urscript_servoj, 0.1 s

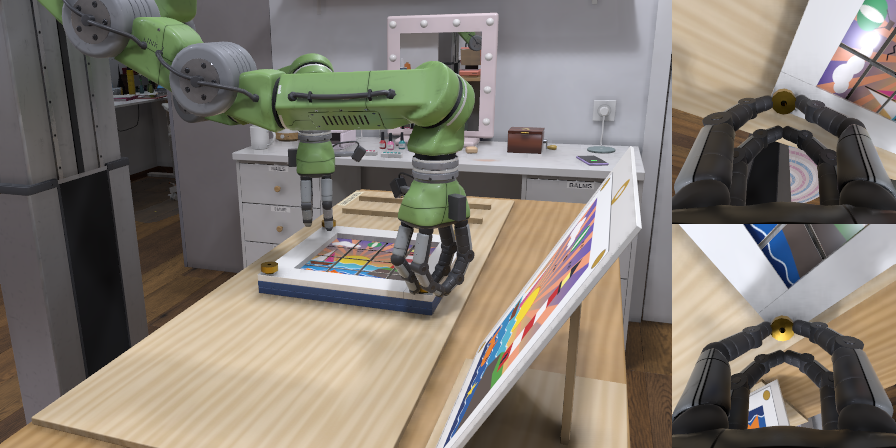R joints -5 47 3 42 143 112 94, 661 -153 56, 0 0 -100, 58 81 0, 19, tips 17 -19 147, 18 16 146, -18 5 142, -18 -5 142. L joints -19 -35 65 74 132 132 -97, 387 91 56, 0 0 -100, 37 -93 0, 21, tips 20 18 147, 18 -19 147, -18 -7 143, -18 5 142. Torso joints 805. Base. Camera 851 -983 400, -35 89 -29, 93 36 -3
servoj([-0.0803, 0.8183, 0.0509, 0.7306, 2.5027, 1.9469, 1.6416]) # right
rq_move(217) # right
set_thumb([0.017, -0.019, 0.147]) # right
set_index([0.018, 0.016, 0.146]) # right
set_middle([-0.018, 0.005, 0.142]) # right
set_ring([-0.018, -0.005, 0.142]) # right
servoj([-0.3376, -0.6152, 1.1430, 1.2944, 2.2988, 2.2967, -1.6939]) # left
rq_move(214) # left
set_thumb([0.020, 0.018, 0.147]) # left
set_index([0.018, -0.019, 0.147]) # left
set_middle([-0.018, -0.007, 0.143]) # left
set_ring([-0.018, 0.005, 0.142]) # left
set_torso([0.805])
set_base([0.000, 0.000, 0.0000])

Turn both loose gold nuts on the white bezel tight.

servoj([-0.0816, 0.8187, 0.0485, 0.7336, 2.5010, 1.9503, 1.6935]) # right
rq_move(247) # right
set_thumb([0.019, 0.002, 0.138]) # right
set_index([0.018, -0.009, 0.134]) # right
set_middle([-0.018, -0.009, 0.135]) # right
set_ring([-0.018, 0.009, 0.135]) # right
servoj([-0.3334, -0.6167, 1.1479, 1.2879, 2.3018, 2.2925, -1.7301]) # left
rq_move(244) # left
set_thumb([0.018, 0.002, 0.140]) # left
set_index([0.023, 0.004, 0.137]) # left
set_middle([-0.018, 0.003, 0.138]) # left
set_ring([-0.018, -0.005, 0.138]) # left
set_base([0.000, 0.000, -0.0001])
